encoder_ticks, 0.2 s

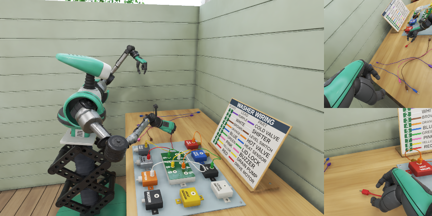R joints 60 50 -62 117 27 -55 108, 569 -61 48, 27 65 -71, 93 -37 1, 15, tips 15 26 125, 15 68 125, 7 44 74, -10 40 66, -21 39 59. L joints 135 78 -76 91 109 -101 -8, 423 386 380, 0 -1 -100, -85 52 0, 16, tips 15 -25 124, 16 -68 125, 7 -43 74, -10 -40 65, -21 -39 60. Torso joints 205. Base. Camera 298 -1207 594, 17 93 -32, 98 -18 0
2731,2616,1340,3383,2354,1421,3273,15,15,26,125,15,68,125,7,44,74,-10,40,66,-21,39,59,3586,2932,1182,3085,3294,896,1959,16,15,-25,124,16,-68,125,7,-43,74,-10,-40,65,-21,-39,60,205,0,0,2048

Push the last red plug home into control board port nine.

2733,2594,1336,3364,2346,1419,3271,15,15,26,125,15,68,125,6,44,74,-10,40,66,-21,39,59,3586,2932,1181,3084,3293,896,1959,15,16,-26,124,15,-69,125,6,-43,74,-10,-40,65,-21,-39,60,205,0,0,2048
